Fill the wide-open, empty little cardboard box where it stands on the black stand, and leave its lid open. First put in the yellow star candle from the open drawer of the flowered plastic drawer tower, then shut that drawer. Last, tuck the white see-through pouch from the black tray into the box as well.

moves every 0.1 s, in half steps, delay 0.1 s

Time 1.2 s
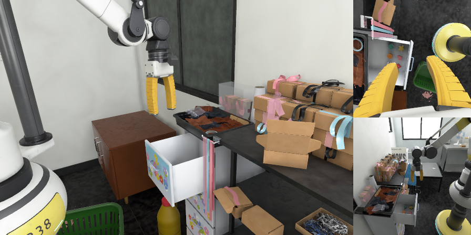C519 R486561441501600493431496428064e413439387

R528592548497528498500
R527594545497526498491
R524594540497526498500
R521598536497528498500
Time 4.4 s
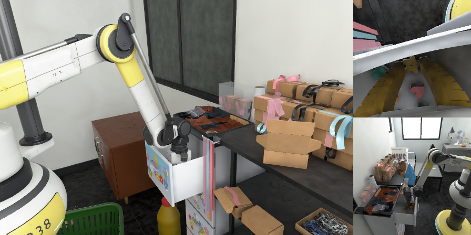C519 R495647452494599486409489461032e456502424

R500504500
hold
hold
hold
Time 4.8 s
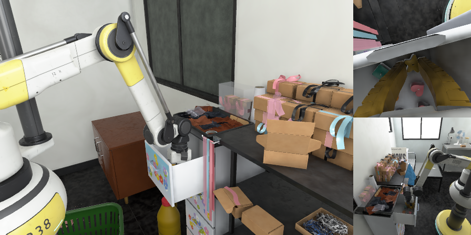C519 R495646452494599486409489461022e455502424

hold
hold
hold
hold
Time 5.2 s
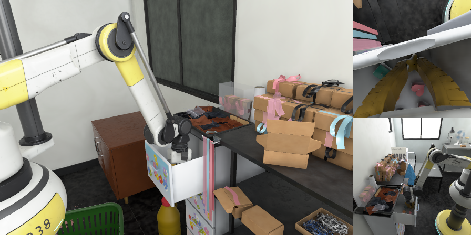C519 R495646452493599486409488461016e455502424

hold
hold
hold
hold
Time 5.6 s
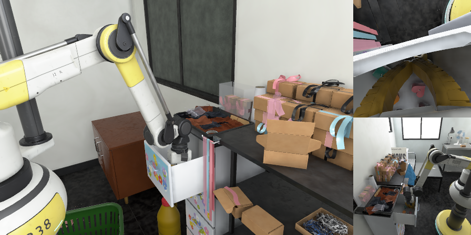C519 R495647452494599486409489461000e456502424

hold
hold
hold
hold
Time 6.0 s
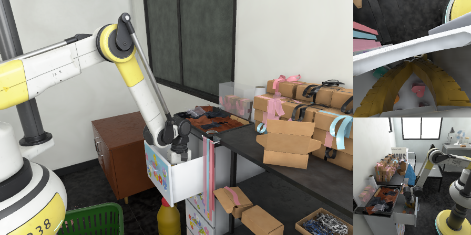C519 R495647452494599486409489461000e456502424

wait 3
R500504500
R502500501
hold
hold
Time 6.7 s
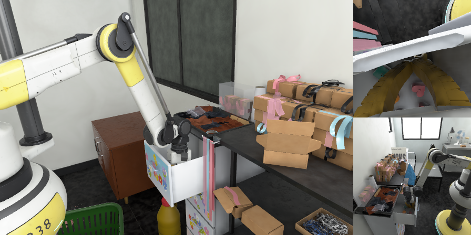C519 R495647452494599486409489461000e456502424

R500500500
hold
hold
hold
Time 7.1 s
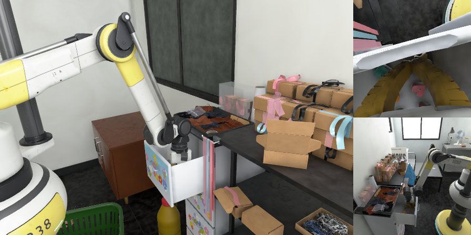C519 R495647452494599486409489461000e455502424

hold
R501502503
R503504507
R509504516501500498500
R513504523502500497500
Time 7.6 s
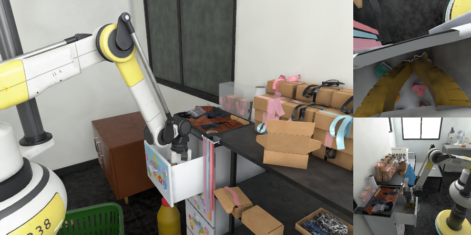C519 R495647452494599486409489461000e455502425

R515504527503500495500
R514500526504500493500
R510484517
R503466507501498498517
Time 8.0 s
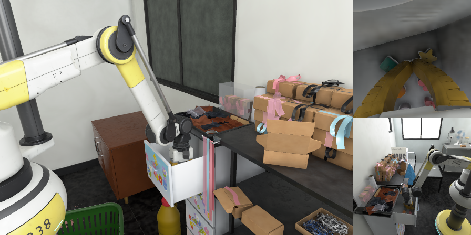C519 R498647458498599488408493461000e454502426

R494466498501484503500
R486476495503470507533
R483482493503462509500
R483482493504462512540
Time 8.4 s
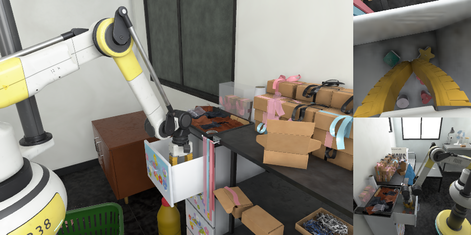C519 R497641458497599489413492451006e453498425

R484484494502462511520
R486486495502464511500
R489490498503478507500
R497496498501492503500
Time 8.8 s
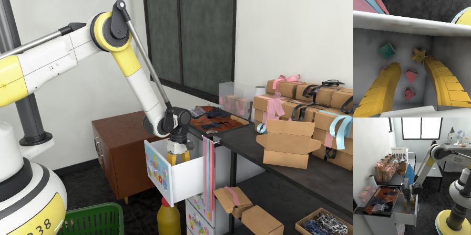C519 R494637457492599490432487428050e453494423

hold
R500500500
R500500500500504500500
R500502500499516497500
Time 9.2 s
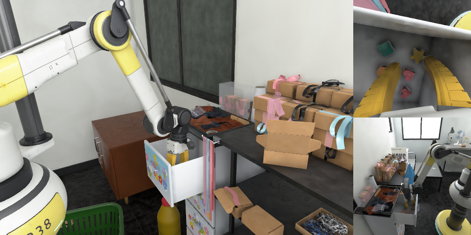C519 R493637456492599490433487427050e453494423

R501504498498528496500
R499506497496534495500
R501506496496536495500
R501506496498538496500
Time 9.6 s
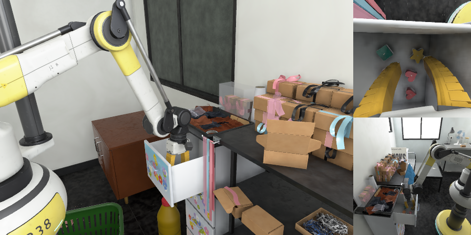C519 R493638456492599489420488442050e453495424

R501504496498538496500
R499504497497536493500
R499506497497536493500
R499506497496536495500
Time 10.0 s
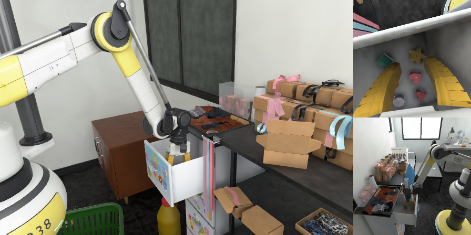C519 R493639455493599490407490465050e453495424

R502506497498536496497
R499506497496536495500
R501506496496536495500
R498504496496536495500
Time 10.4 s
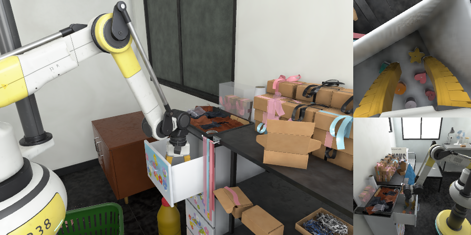C519 R493640455494599489401493492048e454496424

R498504496496536495500
R497506498496536495500
R498506496496536495500
R498506496496536495500
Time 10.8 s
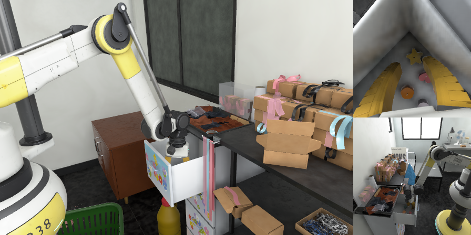C519 R493641454494599488402496518048e454497424

R496506495497536498500
R493508496497538498500
R493508496498534496500
R495504497498522496500
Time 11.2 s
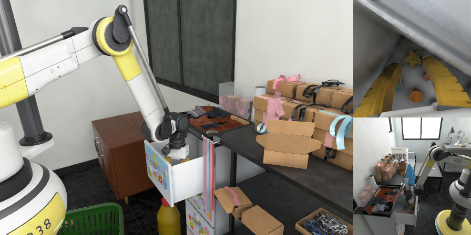C519 R492643453493599487410499543048e454498424

hold
hold
hold
R498514499
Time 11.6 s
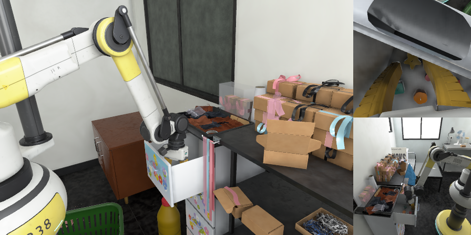C519 R492643453494599487413501549048e454498425

R497524498
R497528498
R499522497
R499514497
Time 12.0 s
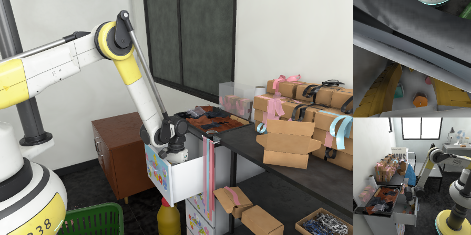C519 R491647452494599487413501549048e455502425

hold
hold
R500500500500500500460
R500500500500500500460
R500500500500500500460
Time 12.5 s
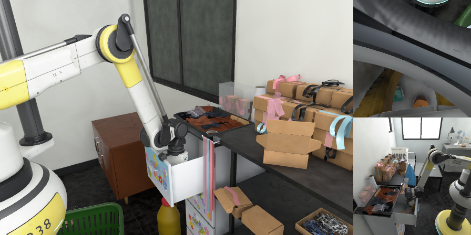C519 R491649452493599487413501549048e455503425

hold
R500500500500500500461
hold
hold
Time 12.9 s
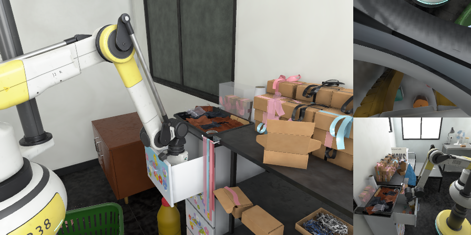C519 R491648452493599487413501549037e455503425

hold
hold
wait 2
R506478506503484499500
R509454511504470498500
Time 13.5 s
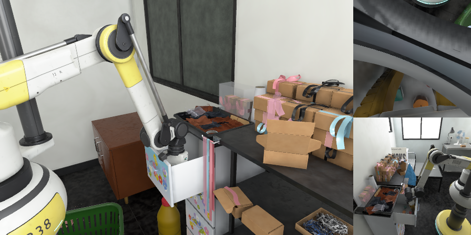C519 R492647452494599487411500546037e455501425

R507438514508462496500
R505436513508464496500
R507428512508468496500
R504420508506474494500
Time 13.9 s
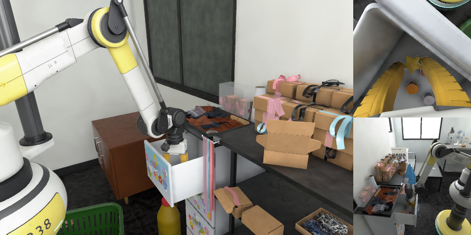C519 R493633455500600491402502521037e451488423

R499408504505486496500
R499394502
R499390497
R501390496500500500500
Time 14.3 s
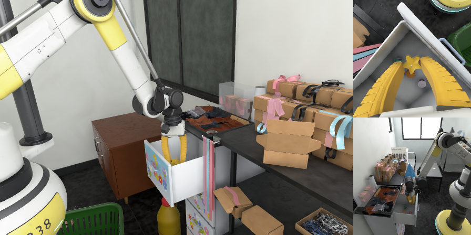C519 R493612456502600493401503515037e443471416

R509392490
R521394483
R537406470502502501500
R553418461
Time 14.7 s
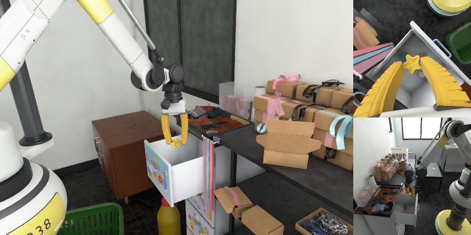C519 R496593453502600493401502515037e437460409

R568432449503504499500
R579444444504504498500
R582450442504504498500
R584452441503504499500
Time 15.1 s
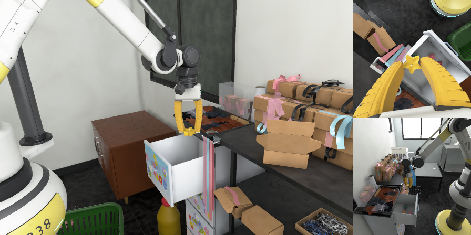C519 R512578441501600497402502517037e437453397

R582456442503502499500
R584454441503502499500
R584454441504504498500
R581456441
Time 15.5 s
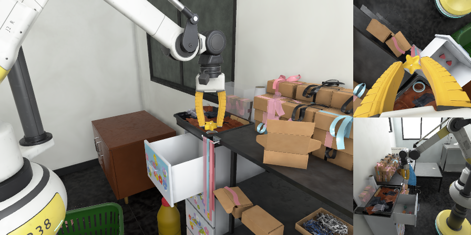C519 R529568428500600499402500519037e441454390

R584458441504504498500
R585464442
R589472439503502499500
R591484441504502498500
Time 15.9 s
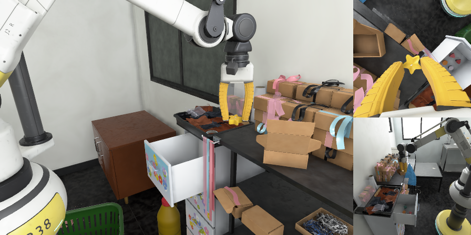C519 R544561417500600501402500521037e445456386

R592496442504504498500
R592504442504504498500
R592510442
R589514444503502499500
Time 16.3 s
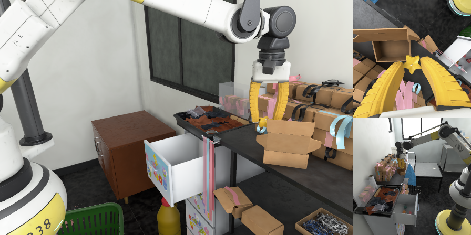C519 R565560403500600504403499523037e459469380

R555510465
R521506487
hold
hold
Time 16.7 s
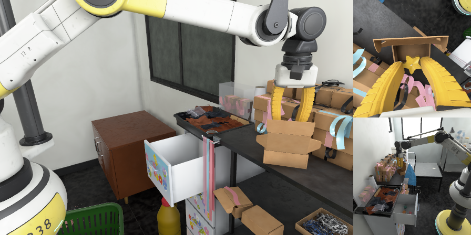C519 R572561398501600505403500524037e464475378

hold
hold
hold
R501500503
hold
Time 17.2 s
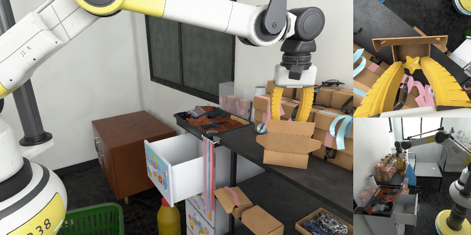C519 R572562398501600505403499524037e464475378

hold
hold
R500530500497506501500
R501560503494512501500
